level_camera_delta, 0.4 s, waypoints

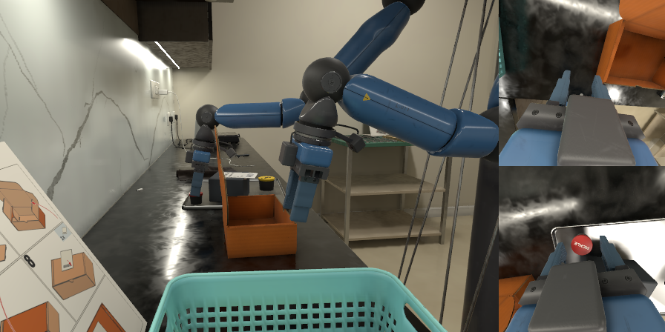R -168 258 1011, -21 98 -2, -11 0 99, 66. L 80 186 579, -20 98 8, -11 -10 99, 44. Base. Camera 1167, 0 18 98, 100 1 0

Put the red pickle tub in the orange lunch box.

R502520500500499500500 L500500500 B500500500
